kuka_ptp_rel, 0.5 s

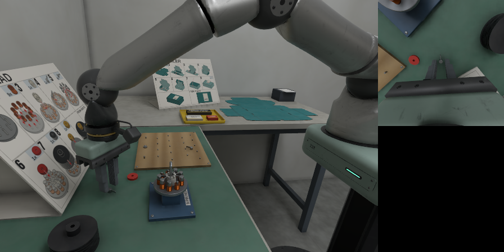R joints -12 63 -17 64 19 56 27, 706 40 826, 0 1 -100, 55 83 0, 20. Torso joints 530. Base. Camera 588 476 1133, -14 -93 -35, -99 14 4

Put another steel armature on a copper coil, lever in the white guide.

PTP_REL {A1 0.05, A2 0.50, A3 0.05, A4 -0.03, A5 0.16, A6 -0.46, A7 0.40}
GRIP(7.2)
